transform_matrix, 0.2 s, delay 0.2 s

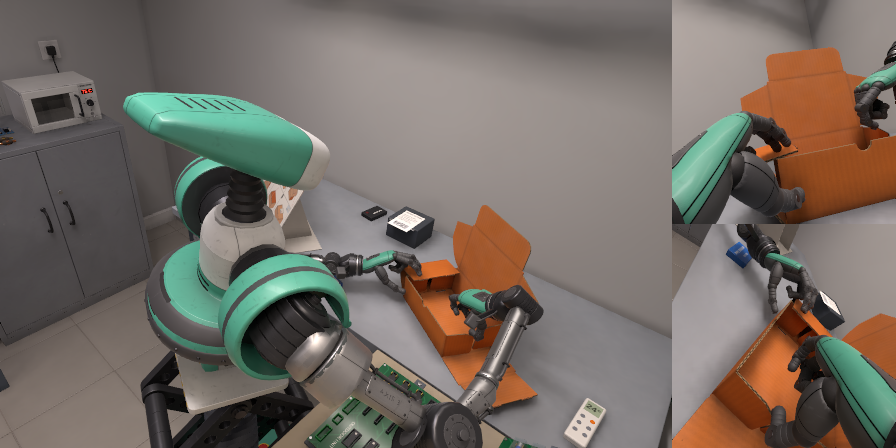R 525 -122 77, 9 13 -99, 3 99 14, 29, tips 16 17 107, 16 77 107, 7 43 74, -10 40 66, -21 39 60. L 503 77 69, 58 -65 -49, -65 -1 -76, 53, tips 15 -13 125, 24 -80 126, 7 -81 125, -10 -40 66, -21 -39 60. Base. Camera -130 -663 843, 39 75 -54, 90 -44 5
right matrix: -0.995 0.030 0.090 0.525 0.042 0.990 0.132 -0.122 -0.085 0.135 -0.987 0.077; gripper: 0.029; thumb: 0.016 0.017 0.107; index: 0.016 0.077 0.107; middle: 0.007 0.043 0.074; ring: -0.010 0.040 0.066; little: -0.021 0.039 0.060
left matrix: -0.488 -0.652 0.581 0.503 -0.762 -0.006 -0.647 0.077 0.425 -0.759 -0.494 0.069; gripper: 0.053; thumb: 0.015 -0.013 0.125; index: 0.024 -0.080 0.126; middle: 0.007 -0.081 0.125; ring: -0.010 -0.040 0.066; little: -0.021 -0.039 0.060
base: 0.000 0.000 0.000

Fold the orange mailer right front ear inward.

right matrix: -0.827 0.559 0.055 0.503 0.562 0.826 0.056 -0.192 -0.014 0.077 -0.997 0.086; gripper: 0.028; thumb: 0.015 0.017 0.107
left matrix: -0.475 -0.686 0.551 0.503 -0.758 0.001 -0.653 0.074 0.447 -0.727 -0.520 0.052; gripper: 0.038; middle: 0.004 -0.055 0.117; ring: -0.010 -0.039 0.066
